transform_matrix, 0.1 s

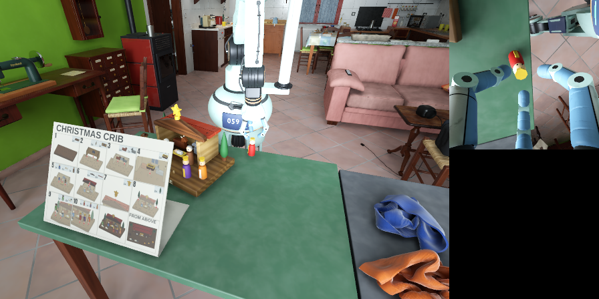R 243 77 105, -20 5 -98, -69 70 18, 42, tips 0 -29 146, 25 15 147, -25 14 147. Base. Camera 1088 76 559, -84 -11 -54, -14 99 0
matrix: -0.694 -0.691 -0.203 0.243 -0.712 0.701 0.050 0.077 0.107 0.179 -0.978 0.105; gripper: 0.042; thumb: 0.000 -0.029 0.146; index: 0.025 0.015 0.147; middle: -0.025 0.014 0.147
base: 0.000 0.000 0.000

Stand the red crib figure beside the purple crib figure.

matrix: -0.700 -0.685 -0.202 0.244 -0.706 0.707 0.052 0.078 0.107 0.179 -0.978 0.104; middle: -0.025 0.014 0.146
